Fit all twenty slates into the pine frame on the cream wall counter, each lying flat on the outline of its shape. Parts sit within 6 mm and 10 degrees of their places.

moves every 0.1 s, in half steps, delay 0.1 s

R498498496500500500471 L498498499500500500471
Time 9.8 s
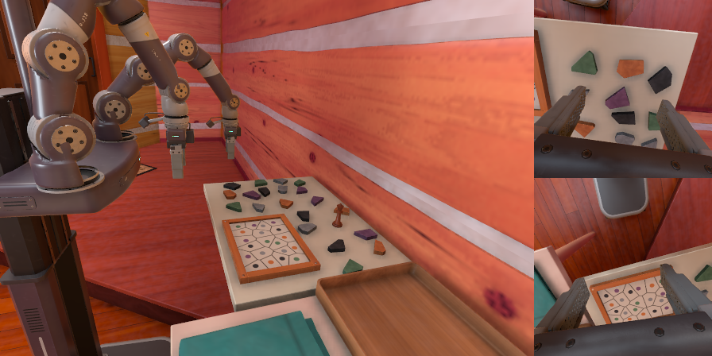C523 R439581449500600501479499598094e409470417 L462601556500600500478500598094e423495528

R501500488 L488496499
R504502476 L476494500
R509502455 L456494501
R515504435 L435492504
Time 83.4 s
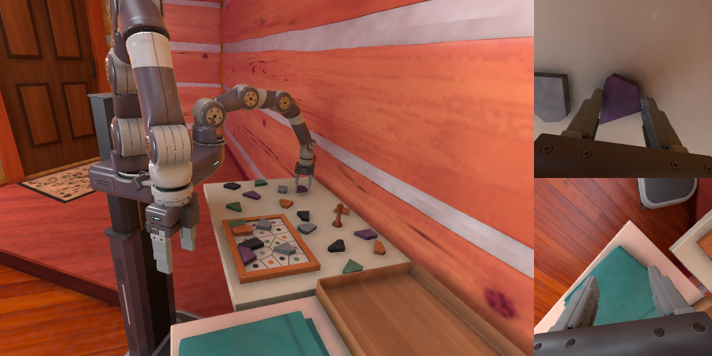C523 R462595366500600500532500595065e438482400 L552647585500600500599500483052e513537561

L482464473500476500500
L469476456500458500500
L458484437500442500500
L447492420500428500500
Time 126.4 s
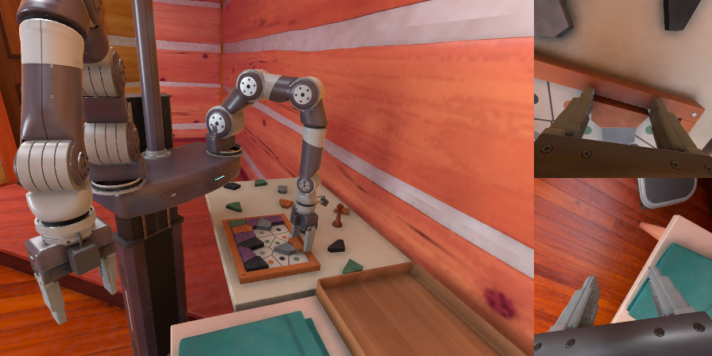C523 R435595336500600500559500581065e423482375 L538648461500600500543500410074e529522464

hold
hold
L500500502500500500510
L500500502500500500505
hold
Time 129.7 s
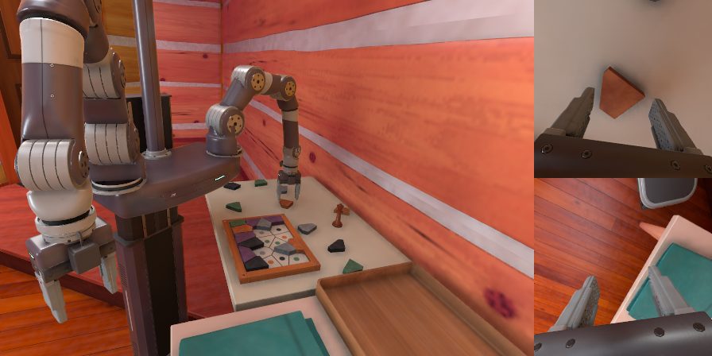C523 R435595336500600500559500581065e423482375 L531647546500600500599500516073e514524531

hold
hold
hold
L500498498500498500500
hold
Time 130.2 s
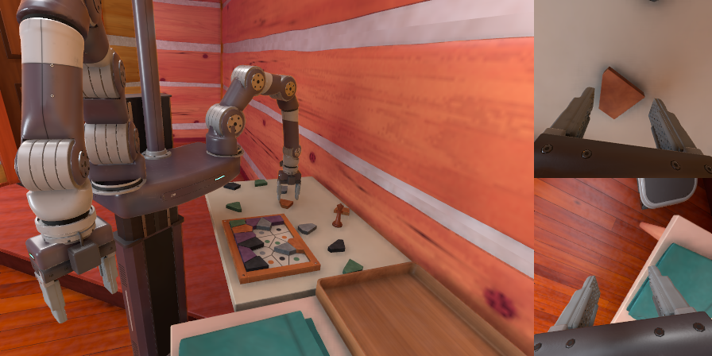C523 R435595336500600500559500581065e423482375 L531647546500600500599500516073e514524531

hold
hold
L498510499
L498520499
L498522499
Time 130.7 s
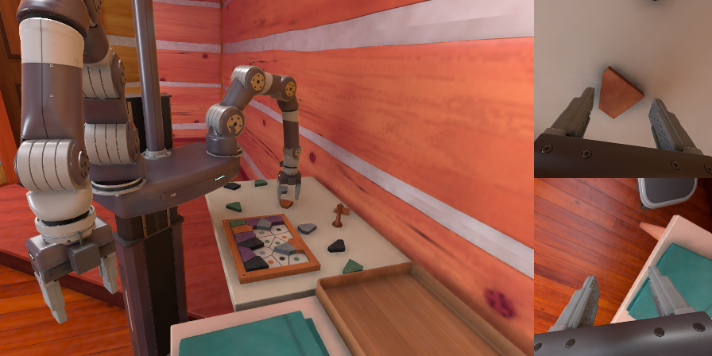C523 R435595336500600500559500581065e423482375 L531648546500600500599500517073e514525531

L498520499
L500512500
L500504500
hold
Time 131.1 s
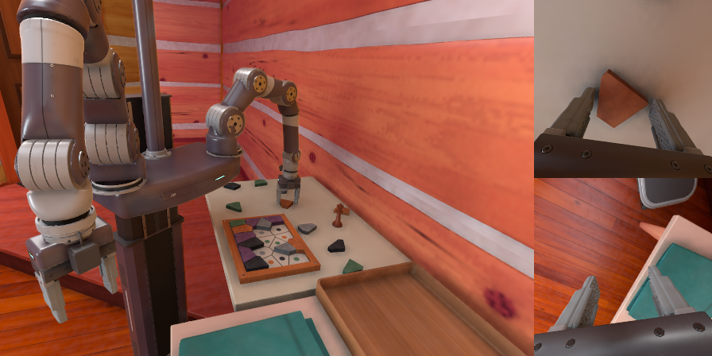C523 R435595336500600500559500581065e423482375 L531652546500600500599500517073e515529532

L498498499500502500481
hold
hold
hold
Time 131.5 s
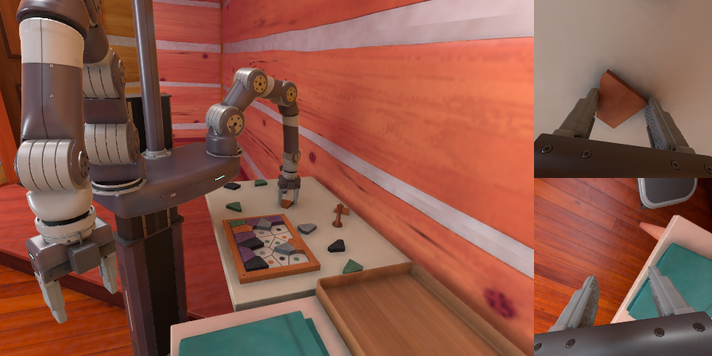C523 R435595336500600500559500581065e423482375 L531652546500600500599500516062e515529532

L500494500
L498476500500500500492
L498458499500498500500
L498456490500496500500
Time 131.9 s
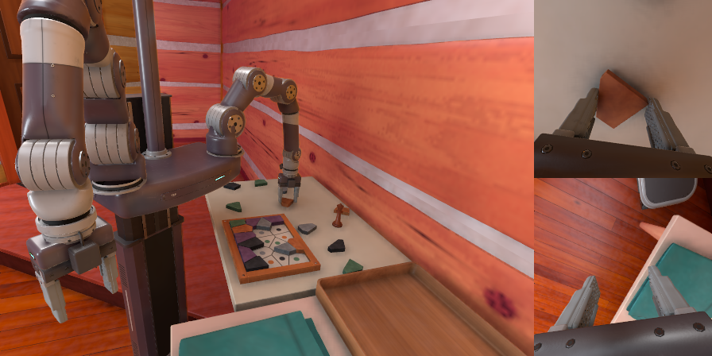C523 R435595337500600500559500581065e423482375 L531649546500600500599500516062e515527532

L497462480500494500500
L497470462500488500500
L496478441498480500500
L493488421498472500500
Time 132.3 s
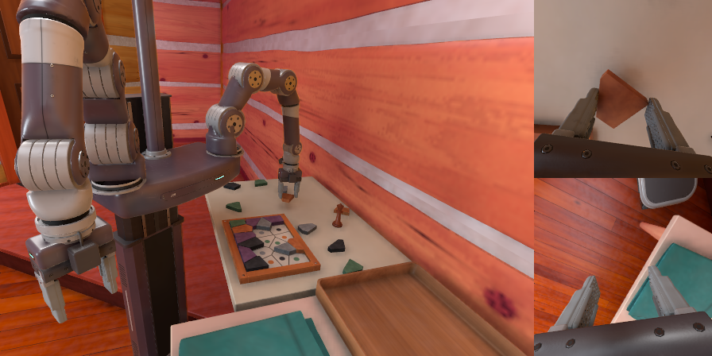C523 R435595337500600500559500581065e423481375 L530641538500600500596500526062e514518525

L494496407500468500500
L492498401500468500500
Re500500498 L492498399498466500500e505496429
L492498399498466500500e504498425
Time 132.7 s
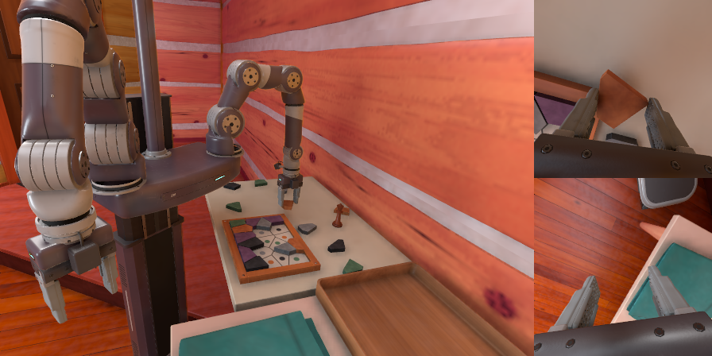C523 R435595336500600500559500581065e423481375 L529641519500600501588499547062e517515515

L490498400498466500500
L492498401500466500500
L495498402500466500500
L496496408498468500500
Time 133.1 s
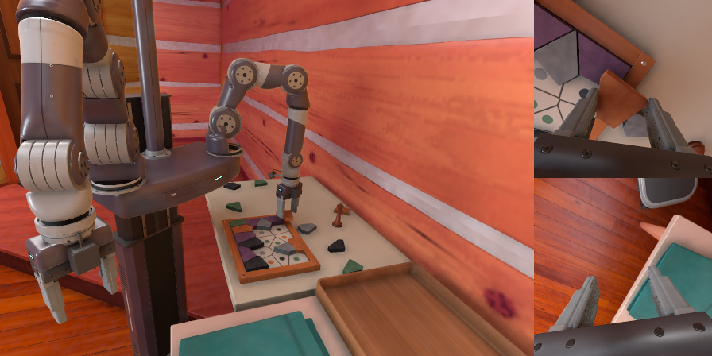C523 R435595336500600500559500581065e423481375 L527641494500600501571499571062e521515493

L498498416498472500500
L498502433498476499500
L498508451496482499500
L499508469496490501500
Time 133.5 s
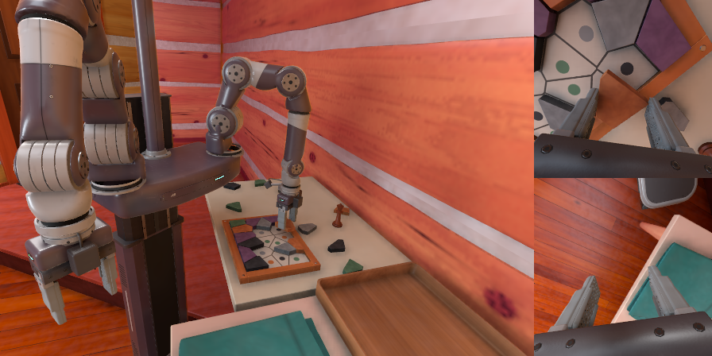C523 R435595336500600500559500581065e423481375 L526642480500600501558499582062e519515482

L500506484498494500500
L501504494
hold
hold
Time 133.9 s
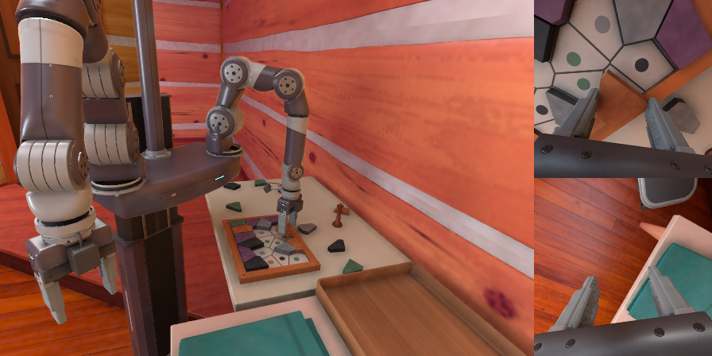C523 R435595336500600500559500581065e423481375 L526643477500600500554500584062e517517479

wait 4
L499500502
hold
L499498502
hold
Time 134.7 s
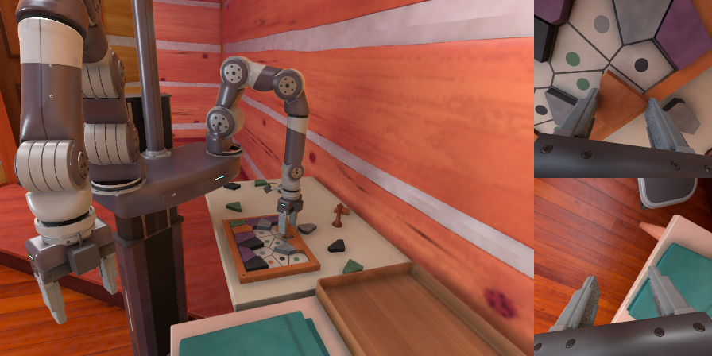C523 R435595336500600500559500581065e423481375 L526643477500600500554500584062e517517479

hold
L498502500
L498506499
L498514500
L496520501
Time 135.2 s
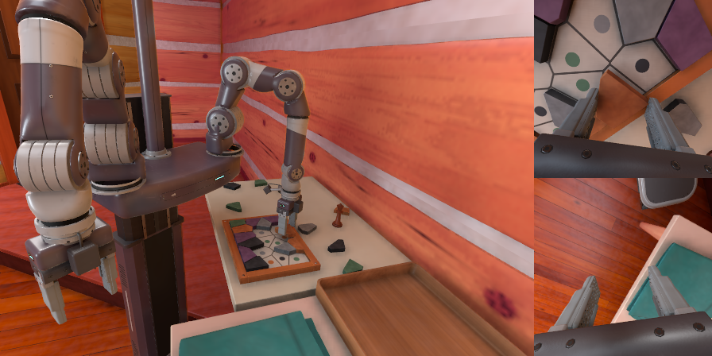C523 R435595336500600500559500581065e423481375 L526645477500600500555500584062e517518479

L499518502
L500514502
hold
L498500500
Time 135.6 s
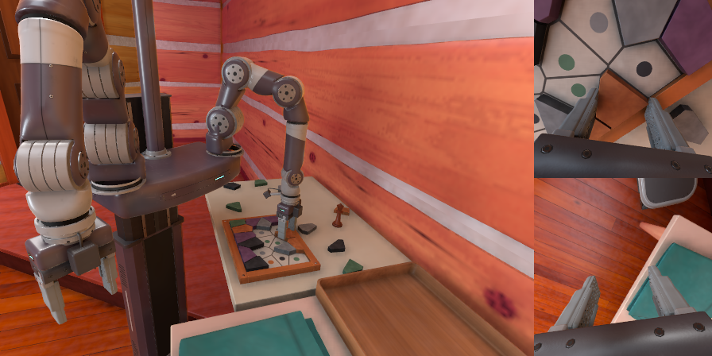C523 R435595336500600500559500581065e423481375 L526649477500600500554500584062e517523479

hold
hold
L499500502500502500510
L499500502500502500505
hold
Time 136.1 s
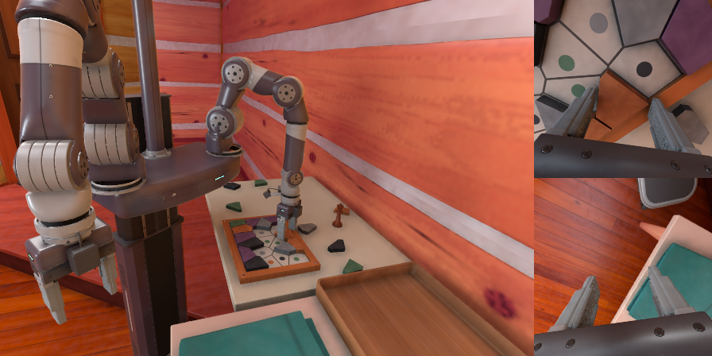C523 R435595336500600500559500581065e423481375 L526649477500600500555500583072e517523479

hold
L498496500
L498480500
L499466502
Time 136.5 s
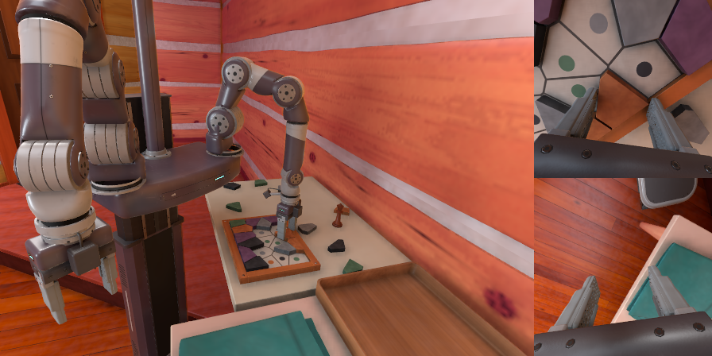C523 R435595336500600500559500581065e423481375 L526647477500600500555500583067e517521479

L501470504500498500500
L503482505500496500500
hold
L500498502
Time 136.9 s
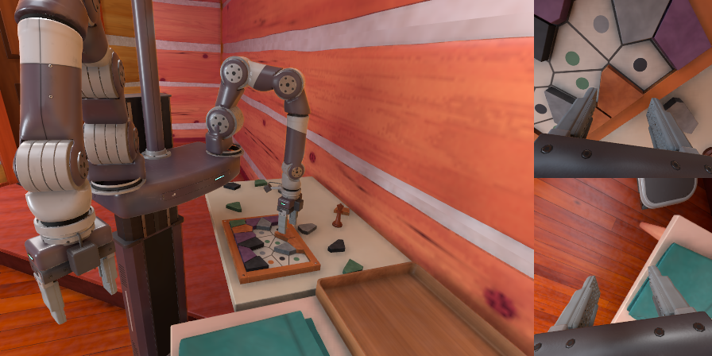C523 R434595336500600500559500581065e423481375 L526643477500600500554500584067e517517479

hold
hold
L499498502500498500513
L502498508500494500500e511498503
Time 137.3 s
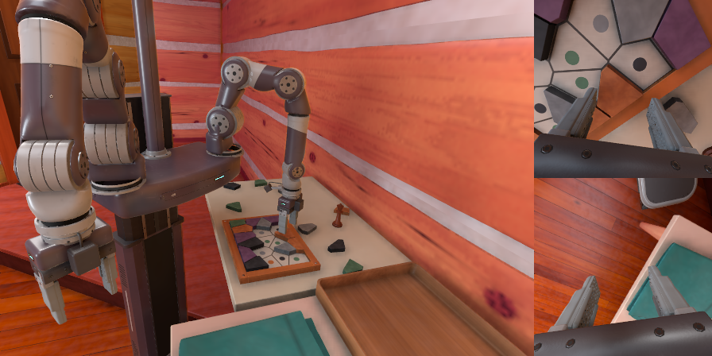C523 R435595336500600500559500581065e423481375 L526643477500600500553500585080e518517479

Re501496498 L508498517500490500500e519500510
Re498506507 L512500524500484500500e507502521
Re498506507 L513500530500478500500e492504527
Re498500500 L511498534500476500500e495502528
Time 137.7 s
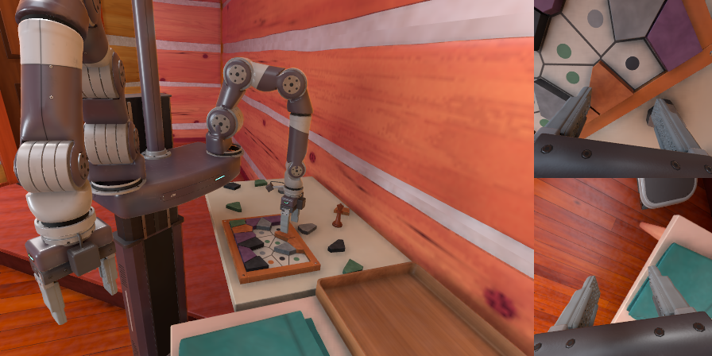C523 R435595336500600500559500581065e423481375 L529643481500600500545500589080e520517482

L509498537502478501500e504500526
L507500537502478501500
L503500536500476500500
L501498539500476500500
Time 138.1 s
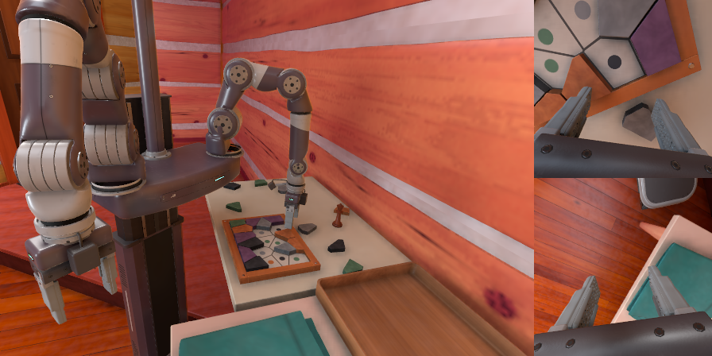C523 R435595336500600500559500581065e423482375 L531643489499600500528500596080e519517488

L497498540500478502500
L495498540500478500500
L494498543500476500500
L490498544500476502500
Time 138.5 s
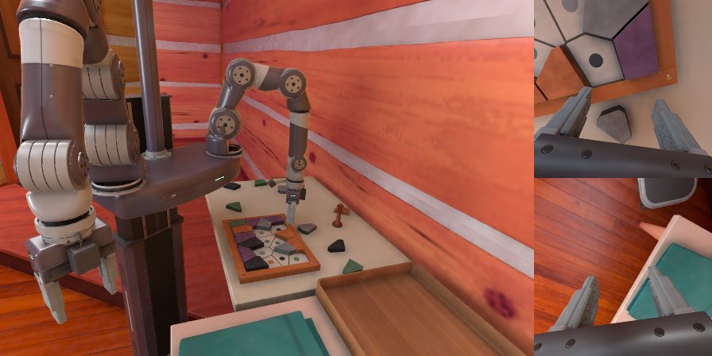C523 R435595336500600500559500581065e423482375 L530643499498600500508501600080e519517497

Re500500498 L486498545502478501500e483502531
Re500500498 L482498546502478500500e477502530
L480500544500478500500e482502535
L478498546500476502500
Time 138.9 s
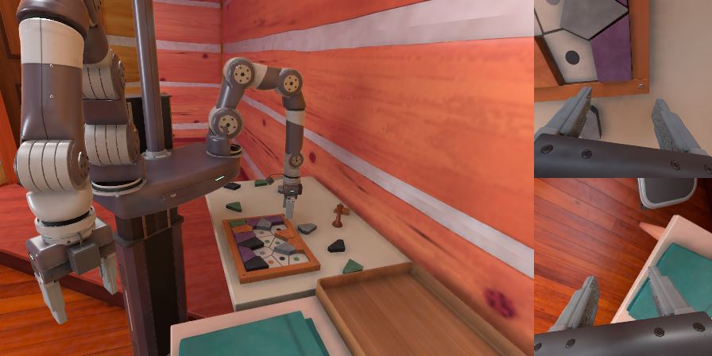C523 R435595336500600500559500581065e423482375 L527643508498600500493500600080e516517503

L475498549500476502500
L471498550500478500500
L469500551500478502500
L467500551500476502500
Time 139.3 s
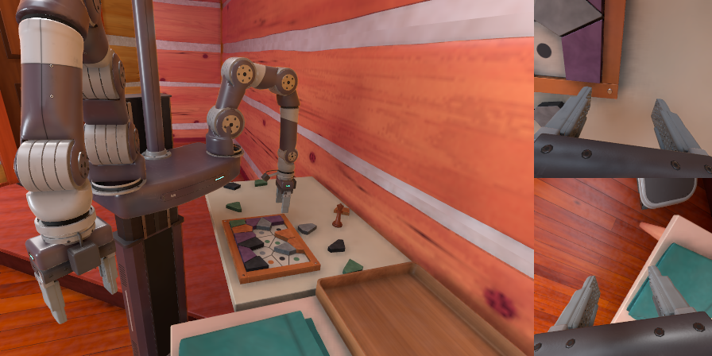C523 R435595336500600500559500581065e423481375 L522643519497600499475501597080e513517512

L463498552500476502500
L459498553500478502500
L458498556500478500500
L457498558500476500500
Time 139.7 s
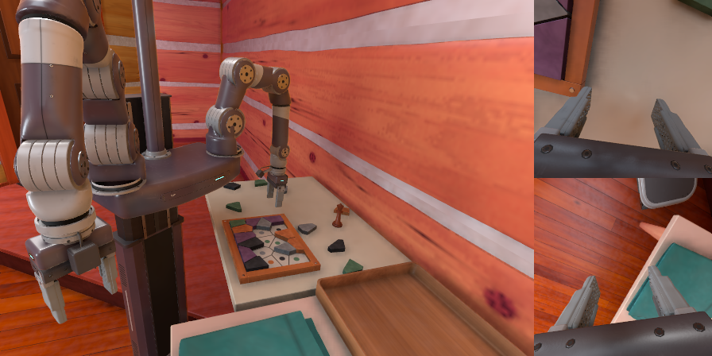C523 R435595336500600500559500581065e423481375 L512643532497600497456501590080e505517525

L452498557500478502500
L449498560500478502500
L447498560500476502500
L443500561500476502500
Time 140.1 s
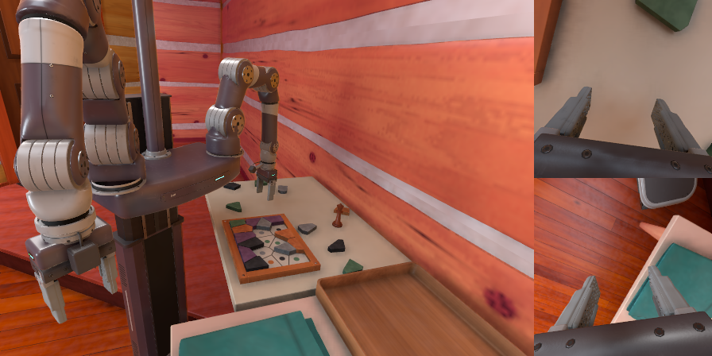C523 R435595336500600500559500581065e423481375 L503643543497600496442501581080e498518532

L441500564500478502500
L437498563500478502500
L435498563500478502500
L432498566501478504500
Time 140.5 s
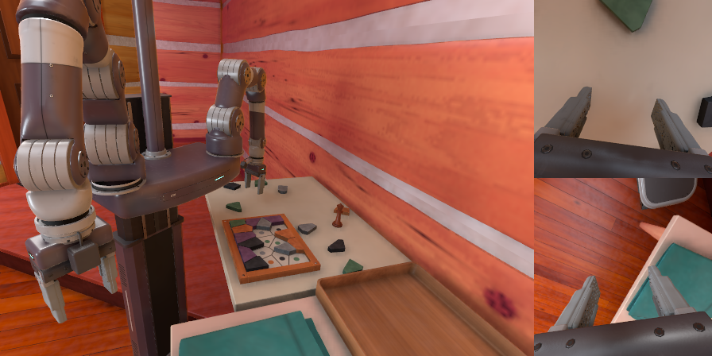C523 R434595337500600500559500581065e423481375 L489643557497600495429502570080e486519541

L430498567501476504500
L426500568500476502500
L424500570500478502500
L429504565500480502500
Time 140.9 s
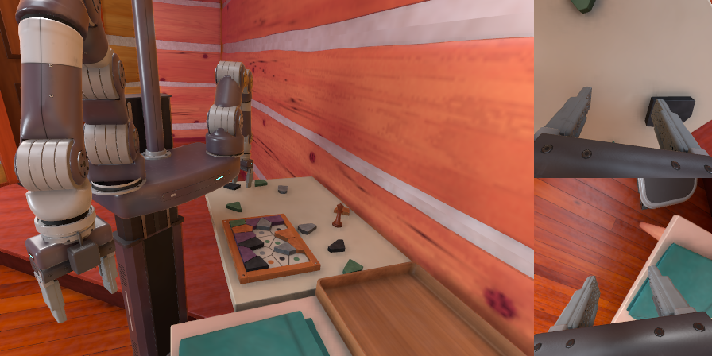C523 R434595337500600500559500581065e423481375 L471643574498600494416501554080e471523549

L437512555500482502500
L452516541500486502500
L469516526500492502500
L485510514
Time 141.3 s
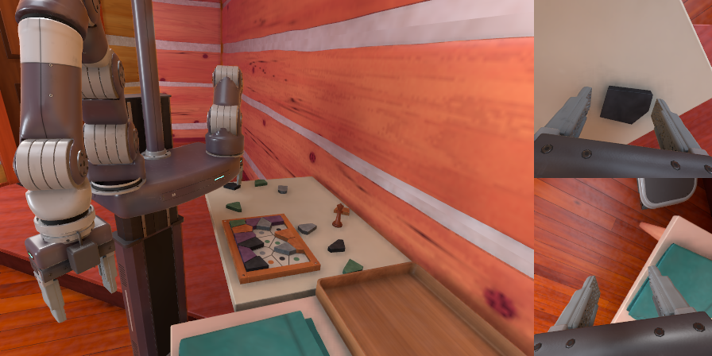C523 R434595337500600500559500581065e423481375 L461646583498600493411501545080e464527553

L495502505502498501500
hold
hold
hold
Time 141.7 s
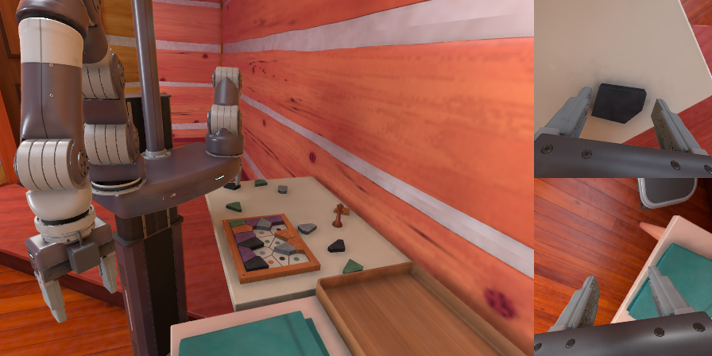C523 R434595337500600500559500581065e423481375 L459647584498600494410501544080e463529554

hold
L503498497
hold
hold
L501510498
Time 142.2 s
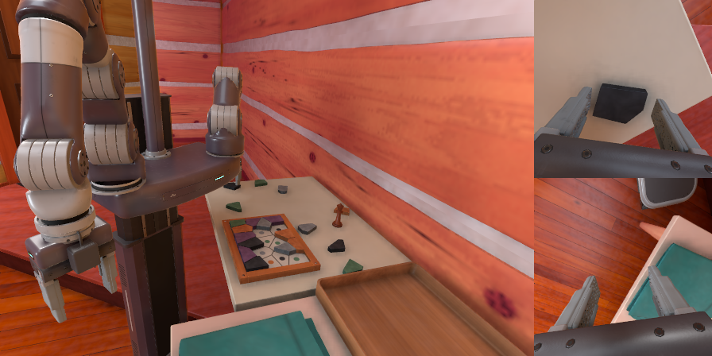C523 R434595337500600500559500581065e423481375 L460647584497600494410500544080e463529554

L503520495
L501522498
L502520500
L502512500
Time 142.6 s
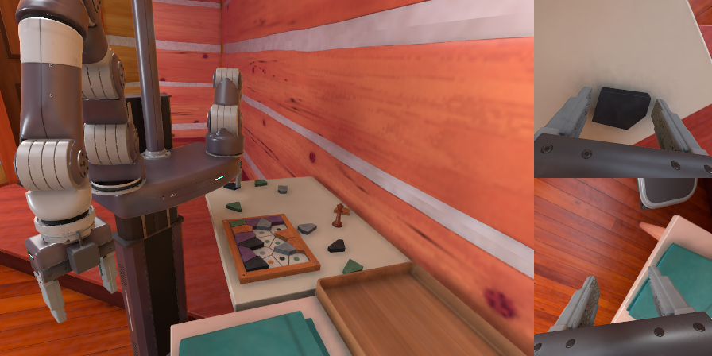C523 R434595337500600500559500581065e423481375 L460650584497600494410501544080e464532555

L500504498
hold
hold
L501498498500502500481
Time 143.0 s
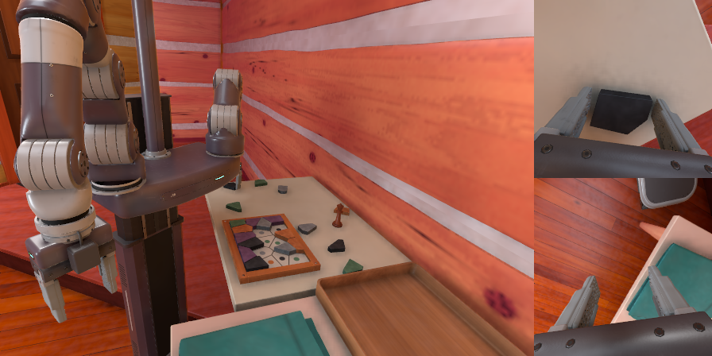C523 R434595337500600500559500581065e423481375 L460652584497600494410500544080e464534555

hold
hold
hold
L500496500
L500478500500500500492
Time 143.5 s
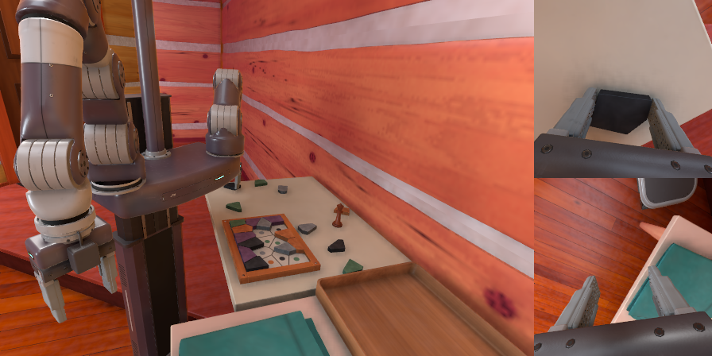C523 R434595337500600500559500581065e423481375 L460652584497600494411501545069e464534555

L501458498
L506454490500498500500
L514460482500496500500
L527468467500492500500
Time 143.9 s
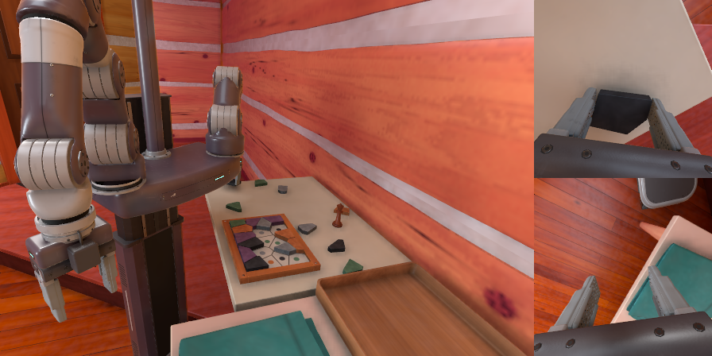C523 R434595337500600500559500581065e423481375 L461645583497600494410500544069e464528553

L541478451500490500500
L554488435498486500500
L564496425498482500500
L565498420500482498500
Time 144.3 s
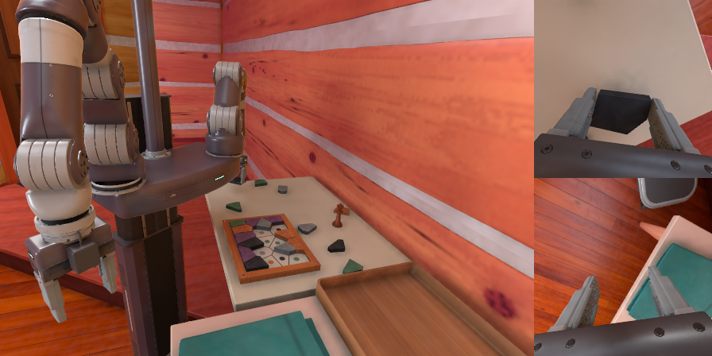C523 R434595337500600500559500581065e423481375 L471640571497600494406500535069e472519547

L563498421500482498500
L559498422500482498500
L558500424500482498500
L556500425498482499500
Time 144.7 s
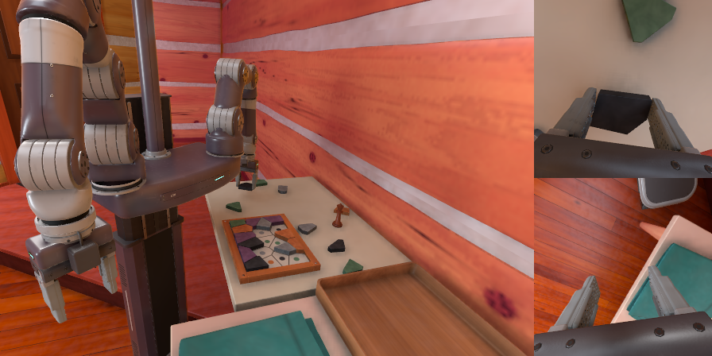C523 R434595336500600500559500581065e423481375 L485640554498600494402500522069e483516540

L552498426498482499500
L550498428500482498500
L548498428500482498500
L544498429498482499500
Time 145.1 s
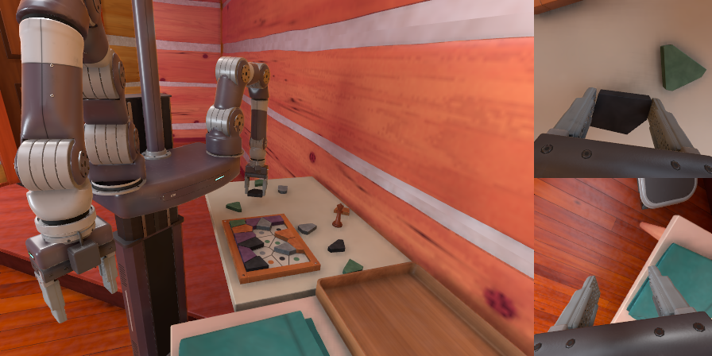C523 R434595337500600500559500581065e423481375 L495641539499600494400500510069e491515534

L543498432500482498500
L542498434500482498500
L538498435498482499500
L536498436498482499500
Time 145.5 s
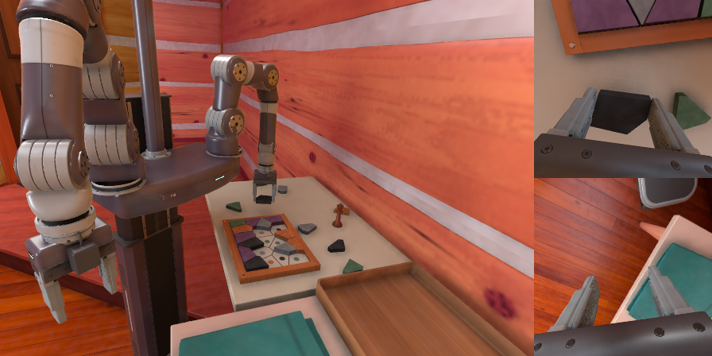C523 R434595336500600500559500581065e423481375 L504641524500600494400500496069e497515520

L534498436500482498500
L532498437500482498500
L530498439498482499500
L526498440498482499500
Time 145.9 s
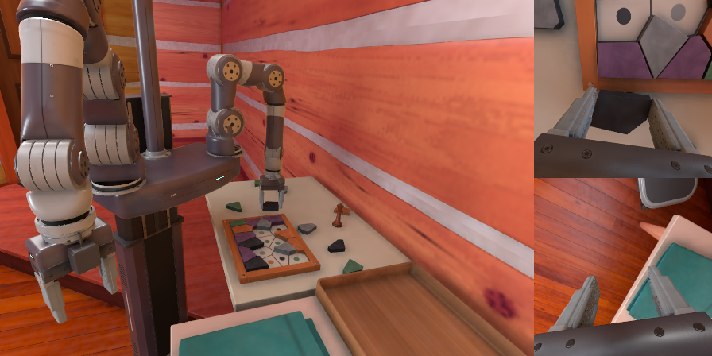C523 R435595336500600500559500581065e423481375 L512641510501600494402500482069e502515508

L525498440498482499500
L523498441498482499500
L521498443500482500500
L518498448500484500500
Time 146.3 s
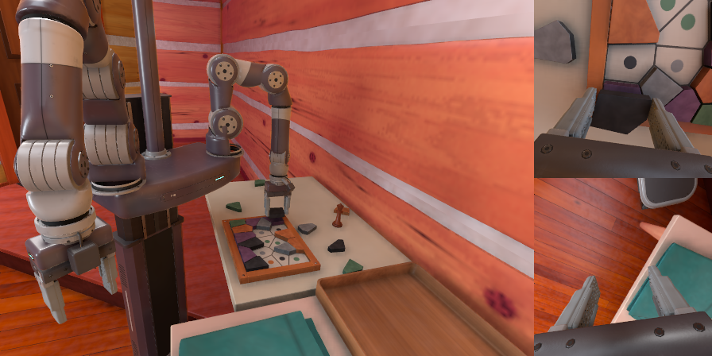C523 R435595336500600500559500581065e423481375 L518641495502600494406500467069e506515495

L513500453498486499500
L509504463498488499500
L508508473498490499500
L502510483
